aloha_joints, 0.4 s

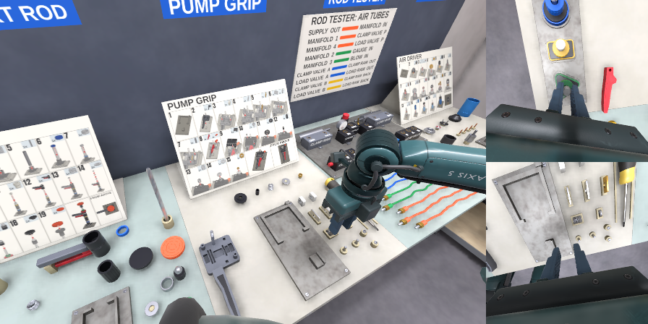R joints 71 76 -82 128 -100 85 -138, 338 -300 109, 0 0 -100, 18 -98 0, 26. L joints 70 128 -106 131 -120 59 -82, 143 540 70, 3 26 -96, 99 -11 0, 15. Torso joints 384. Base. Camera 112 -20 541, 74 -18 -65, -23 -97 0
[1.214, 2.230, -1.845, 2.280, -2.095, 1.022, -1.437, 0.13, 1.235, 1.320, -1.431, 2.233, -1.750, 1.477, -2.411, 0.23, 0.384, 0.000, 0.000, 0.000]

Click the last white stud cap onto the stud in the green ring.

[1.214, 2.214, -1.870, 2.269, -2.118, 1.004, -1.418, 0.23, 1.233, 1.320, -1.432, 2.233, -1.752, 1.475, -2.412, 0.23, 0.384, 0.000, 0.000, 0.000]
